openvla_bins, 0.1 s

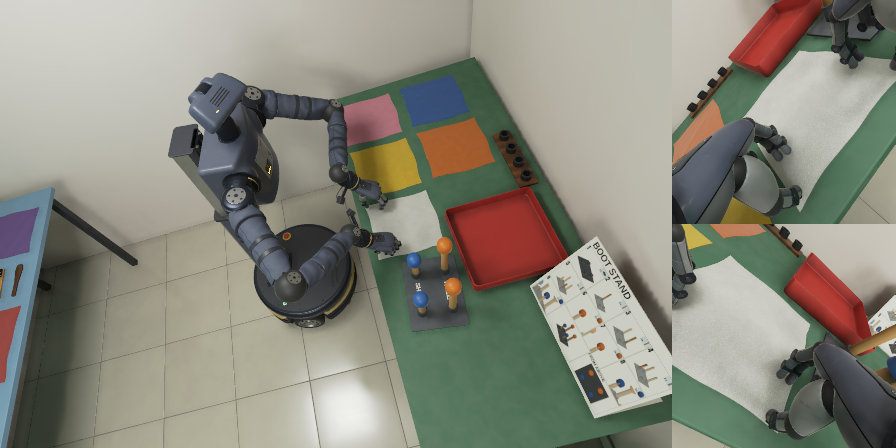R 184 93 1641, 20 50 84, 96 -26 -8, 40, tips 15 19 125, 24 74 125, 6 75 126, -10 41 66, -21 39 60. L 148 -71 1743, 21 50 84, -97 -4 26, 40, tips 15 -19 124, 23 -75 125, 6 -74 126, -10 -40 66, -21 -39 60. Base. Camera 1489, -21 -50 -84

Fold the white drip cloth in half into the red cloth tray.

128 129 129 128 128 128 107 128 128 128 128 128 128 128 128 128 128 128 128 128 128 128 129 129 129 128 128 128 107 128 128 128 128 128 128 128 128 128 128 128 128 128 128 128 128 128 128
